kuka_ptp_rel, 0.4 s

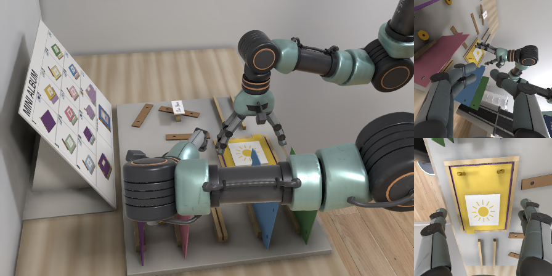R joints -6 12 113 12 -108 5, 376 -283 871, -2 0 -100, 100 -1 -2, 126, tips 0 -76 146, 12 74 147, -12 74 147. L joints 49 -11 37 53 -104 69, 544 -61 1019, -40 -79 -46, -35 -33 88, 24, tips 0 21 145, 12 -20 146, -12 -20 147. Torso joints 811. Base. Camera 669 601 1554, -17 -79 -59, -98 19 3

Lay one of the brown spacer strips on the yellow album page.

R: PTP_REL {A1 0.03, A2 0.10, A3 0.45, A4 0.14, A5 -0.46, A6 0.15}
L: GRIP(24.1)
